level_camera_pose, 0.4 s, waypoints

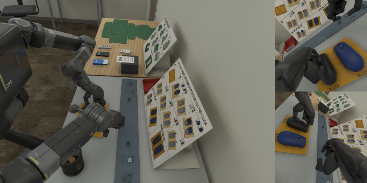R -67 616 462, 0 100 -1, 36 1 93, 11, tips 18 28 106, 18 66 108, 6 43 74, -9 40 66, -21 39 59. L -166 660 630, -9 99 -11, -100 -9 0, 7, tips 18 -31 106, 18 -62 108, 6 -43 69, -10 -40 61, -21 -39 55. Base. Camera 1493, 5 65 76, 100 -7 0
R483654365500600499536501593011t500500500i500500500m500500500r500500500l500500500 L459665407491599489400491500007t500500500i500500500m500500500r500500500l500500500 B500500500

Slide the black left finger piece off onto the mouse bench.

R483654365500600499536501593012r500500499 L459663407491599489400491500000t500495498i501506497m500500497r500499496l500499498
